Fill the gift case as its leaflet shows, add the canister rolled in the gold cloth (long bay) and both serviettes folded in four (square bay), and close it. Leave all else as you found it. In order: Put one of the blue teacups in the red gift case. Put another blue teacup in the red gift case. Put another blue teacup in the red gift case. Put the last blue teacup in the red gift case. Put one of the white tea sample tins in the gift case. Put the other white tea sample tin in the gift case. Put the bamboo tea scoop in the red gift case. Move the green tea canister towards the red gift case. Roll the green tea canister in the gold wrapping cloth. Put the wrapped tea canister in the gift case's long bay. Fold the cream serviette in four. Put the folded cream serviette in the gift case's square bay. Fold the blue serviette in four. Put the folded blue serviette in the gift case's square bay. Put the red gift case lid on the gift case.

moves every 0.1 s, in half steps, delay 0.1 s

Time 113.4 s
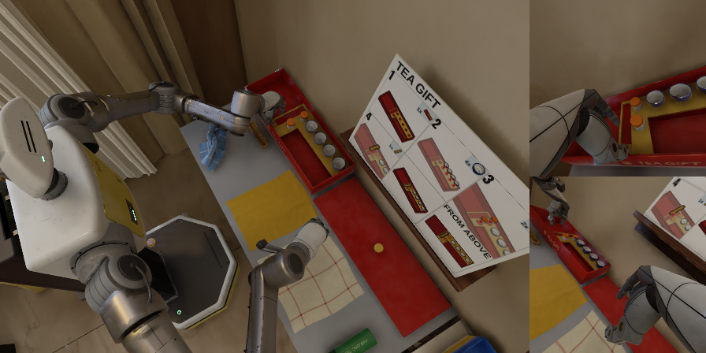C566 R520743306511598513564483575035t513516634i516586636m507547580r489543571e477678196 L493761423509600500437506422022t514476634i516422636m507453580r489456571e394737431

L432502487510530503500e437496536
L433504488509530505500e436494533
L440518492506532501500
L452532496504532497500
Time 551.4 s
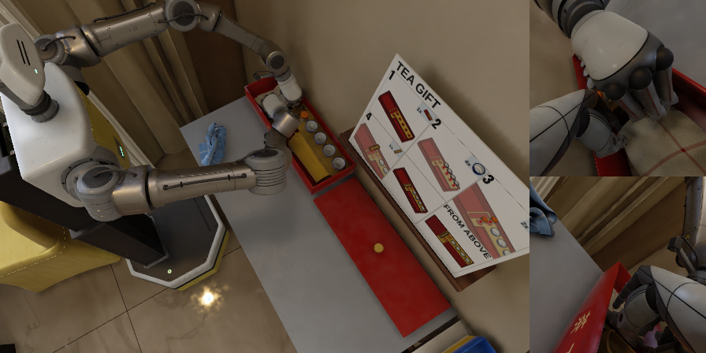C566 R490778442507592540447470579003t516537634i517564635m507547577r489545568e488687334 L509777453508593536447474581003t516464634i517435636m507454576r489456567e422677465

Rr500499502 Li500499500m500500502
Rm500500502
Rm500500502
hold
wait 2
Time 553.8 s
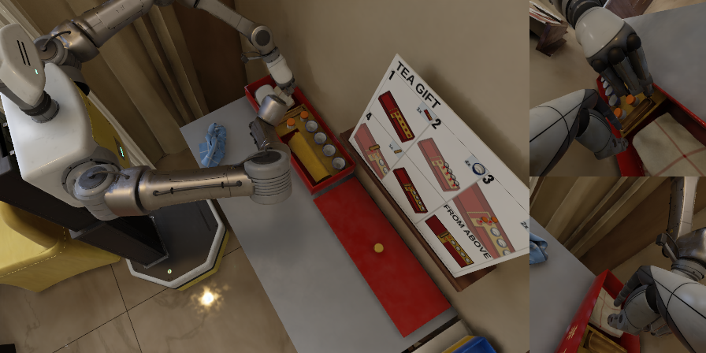C566 R488756431518595524459485590007t516534635i517567635m507547580r489544572e491667321 L503757451520596517450495587008t516467634i517432636m507453580r489457571e408667484

R496490475497506501500 L487492502
R496496486
L497498501
hold
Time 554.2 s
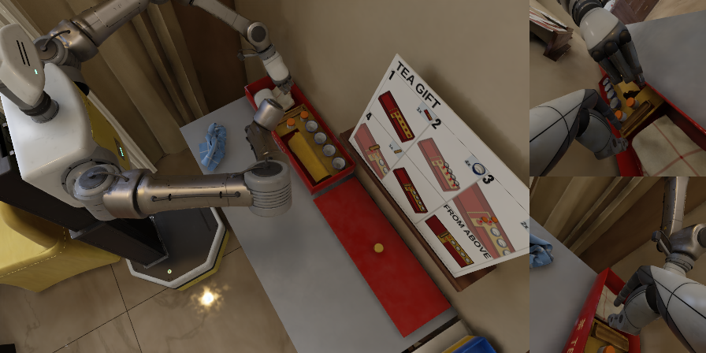C566 R487754425519596521464487592007t516534635i517567635m507547580r489544572e491667315 L501755452522596514451499587008t516467634i517432636m507453580r489457571e405667487

hold
R498496487500504500500t500498500i500502500 L500506504497500498500t500498500i500502500
R497494473499510502500t499495500i499505500 L503516511493502496500t501495500i501505500
R497492457495516504500t499492499i500509500 L506528517490504494500i501505500
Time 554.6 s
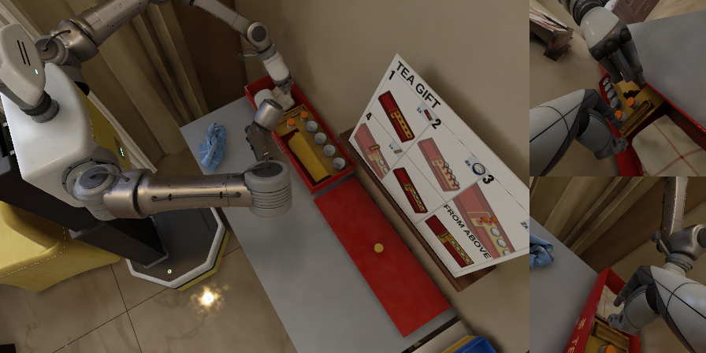C566 R487754424519596521465487593007t516534635i517567635m507547580r489544572e491667314 L501756452523597513451500587007t516466634i517432636m507453580r489457571e405669487

R497492448495518504500t499493499 L509534521486504492500t501496500i501506500
R498492446495520504500t499495500 L509536521486504492500t501496500i500505500
R498492446494522506500i499502500 L508532518487504490500t501496500i500505500
R498492451494522506500 L507526513487504490500t500496500i500506500
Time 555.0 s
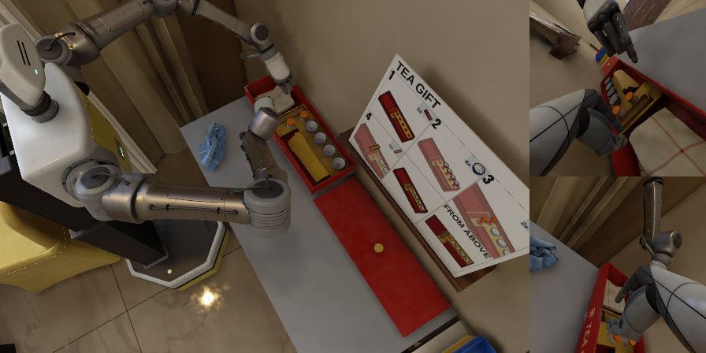C566 R487753414519597516478489597020t514526634i517576635m507547580r489544572e490668303 L504763456527596503454510588000t517461634i518439636m507453580r489457571e402683489

R499494453496520507500 L503524511486502492500t501496500
R501494457498520512500 L503520506491502495500t501496500
R502496460499520518500 L503518504t500498499i501504499
R502496460501518519500 L502514501t501491497i502511496m500500498r500500498
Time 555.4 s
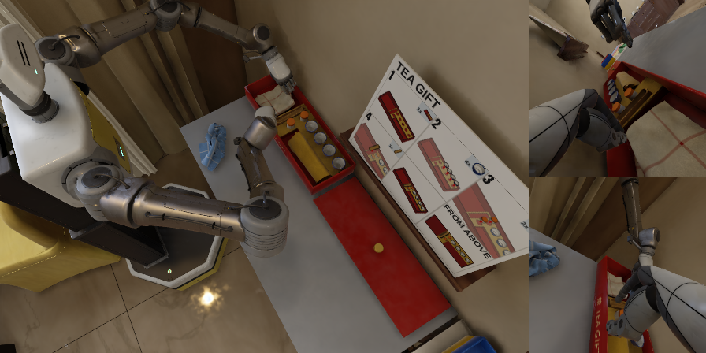C566 R487751404514598510494490599021t514524634i516576635m507547580r489544572e488669293 L505769458532595494457520588000t517457635i518443636m507453580r489457571e401694487

R502496460503518520500 L501514498t500496498i501507498m500500496r500500497
R503496463502520522500 L501512498r500500497
R502496467502520522500 L499510497m500500497r500500497
R503496470501518519500 L499508497i501504499m500500497r500499497
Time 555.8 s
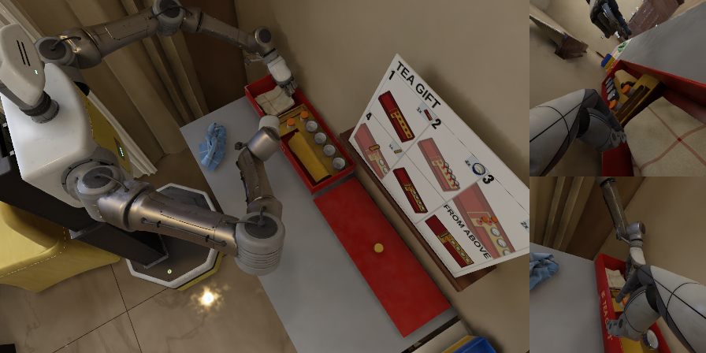C566 R488751395501599511510489599021t514524634i516576635m507547580r489544572e486668284 L506772458532595494457520588000t517457634i518445636m507453577r489457569e402697485

R502496471501518519500 L502506497
R501498478502516517500 L500502496t501496499
R500498484500510512500 L498500495
R498500492499506506500
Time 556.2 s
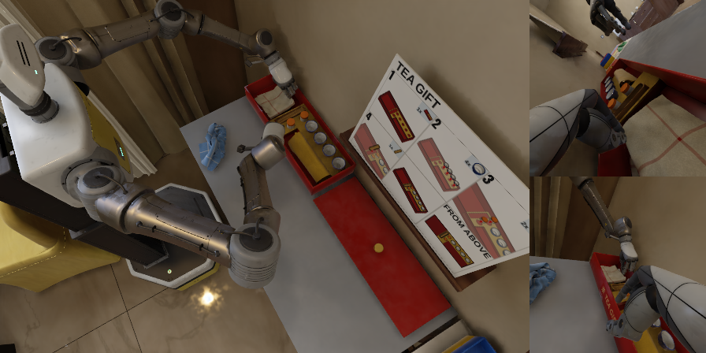C566 R488750389488598513524490596021t514524634i516576635m507547580r489544572e483667278 L507774457532595494457520588000t517458634i518445636m507453574r489456566e403699484

R498498499
R497498501500500500500
hold
hold
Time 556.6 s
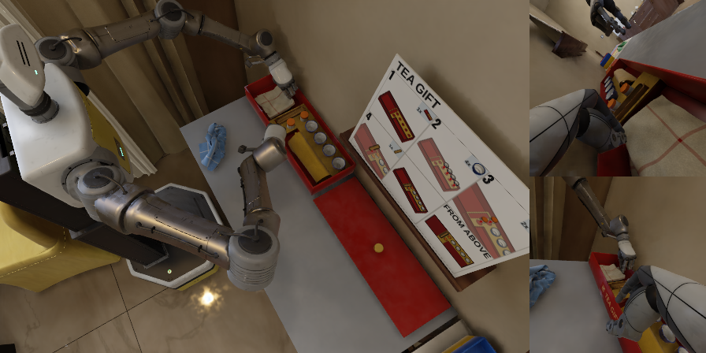C566 R488750388486598513527491596021t514524634i516576635m507547580r489544572e483666277 L507774457532595494457520588000t517458634i518445635m507453574r489456566e403699484

L498500499
L499502497
L497506496t501496499i501503499
L499506497
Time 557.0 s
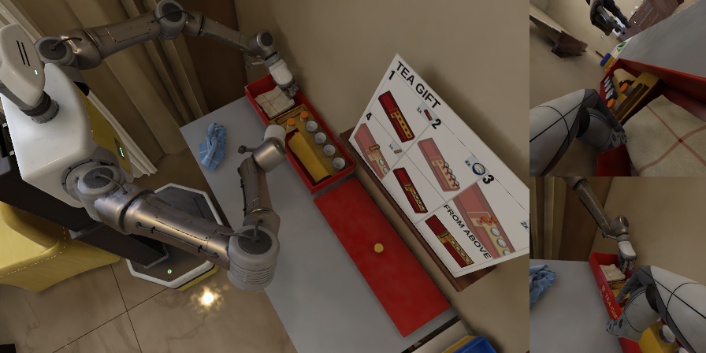C566 R488750388486598513527491596021t514524634i516576635m507547580r489544572e483666277 L508775457532595494457520588000t517458634i518445635m507453574r489456566e403699483

L500508496
L499508493501500498500t501497499i500500499
L499508493m500500502r500500501
L501506494t501492498i500505498r500500502
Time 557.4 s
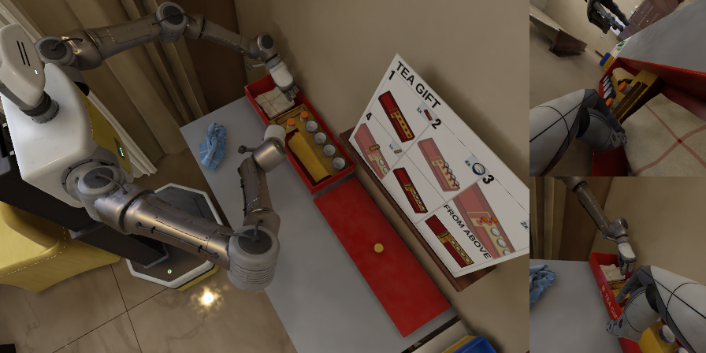C566 R488750388486598513527491596021t514524634i516576635m507547580r489544572e483666277 L508777456532594494457520588000t517459635i519446635m507453574r489456566e404701482

L501506494t503484495i502513495m500499500r500500501
L501506494t504478491i503519491m500500497r500499497
L499506493t505478491
L499506493t504478492m500500497
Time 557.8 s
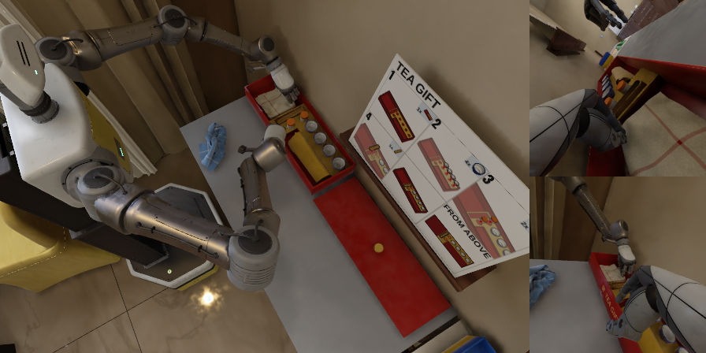C566 R488750388486598513527491596021t514524634i516576635m507547580r489544572e483666277 L509779455533594494457520588000t517457634i520447635m507453573r489455565e405703480

L499504493i503520491m500500497r500499497
L499504493t502478492m500500497
L501506494t503478492m500500497r500499497
L501506494t503478492m500499498
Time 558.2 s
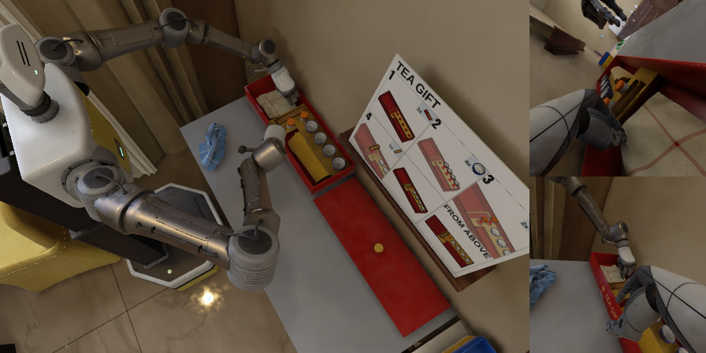C566 R488750388486598513527491596021t514524634i516576635m507547580r489544572e483666277 L510780453533594494457520588000t517456634i519446635m507453570r489454561e406704479

L499506493t503478491
Lt503478491m500499499
L497500498t503478491i504521490
Lt503478491
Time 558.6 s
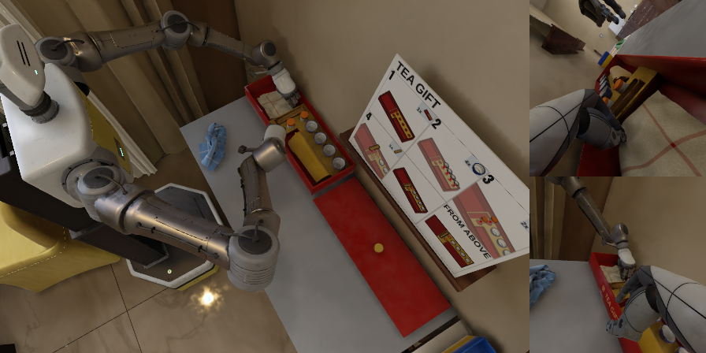C566 R488750388486598513527491596021t514524634i516576635m507547580r489544572e483666277 L510782452533594494457520588000t517456635i518446635m507451568r489454560e407705477

Lt502478491
Lt502478491
L497496501t502480492i504520491
L497486501t500491496i501508497m500501504r500501503
L495472502t498509499i499486501m500502508r500501506
L492460502t497518500i499484500m500501507r500504508
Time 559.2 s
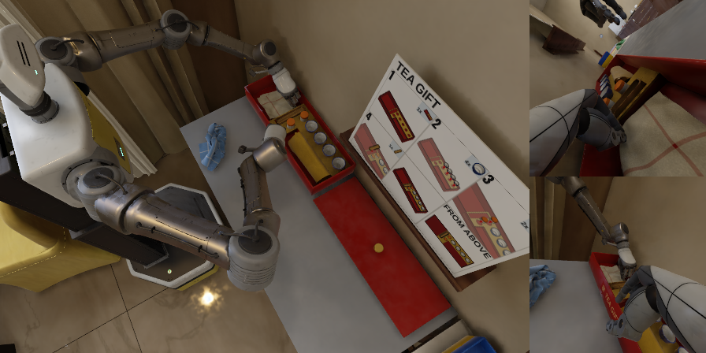C566 R488750388486598513527491596021t514524634i516576635m507547580r489544572e483666277 L510780452533594494457520588000t517457634i518445635m507452570r489454562e406705477

L492452502t497518500i498479500m500500507r500502508
L490448501m500500506
L488448500m500501504
L482450499m500500502
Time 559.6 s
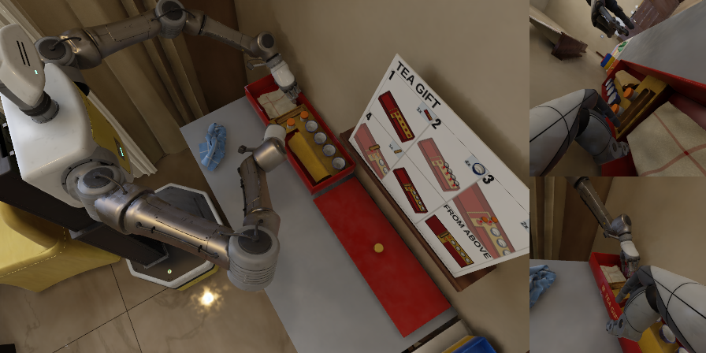C566 R488750388486598513527491596021t514524634i516576635m507547580r489544572e483666277 L509770452533594495457520588020t514475634i516424635m507453579r489457571e405697483

L479452497499500502500
L478454494498496503500
L476458489499494506500
L472464484501490510500
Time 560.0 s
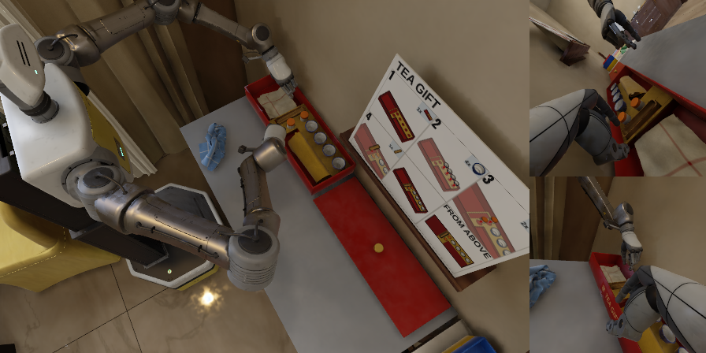C566 R488750388486598513527491596021t514524634i516576635m507547580r489544572e483666277 L505760451531595495455520587021t514476634i516423635m507453580r489457571e401688489

L471464482501488514500
L465468480500486516500
L463472479501486514500
L467478481501490510500
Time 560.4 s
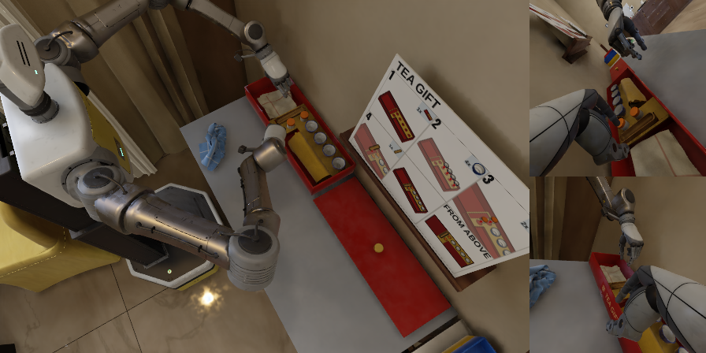C566 R488750388486598513527491596021t514524634i516576635m507547580r489544572e483666277 L499754448522598499445514582021t514476634i516423635m507453580r489457571e400675492

L476486486501494507500
L487494495
hold
L498498499499500502500
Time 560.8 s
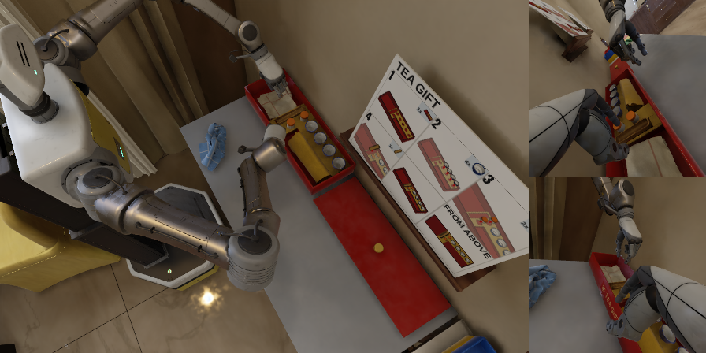C566 R488750388486598513527491596021t514524634i516576635m507547580r489544572e483666277 L494752446518598500441511580021t514476634i516423635m507453580r489457571e399667492

hold
hold
B499498500
B494491500
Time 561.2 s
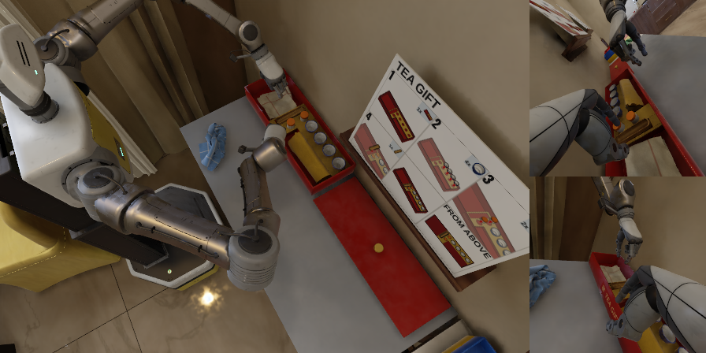C566 R488750388486598513527491596021t514524634i516576635m507547580r489544572e483666277 L495752445517599500441511580021t514476634i516423635m507453580r489457571e399667491

B486478500
B478466500
B472458500
B470456500
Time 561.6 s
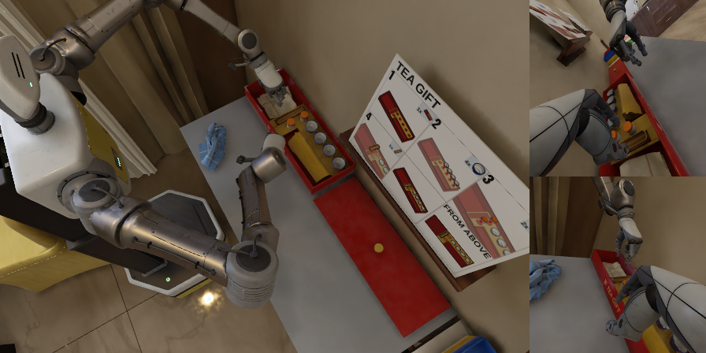C566 R487750376486598513527492596021t514524634i516577635m507547580r489544572e482666267 L494752433517598499441511580021t514476634i516423635m507453580r489457571e398667482

B473459500
B479467500
B487480500
hold
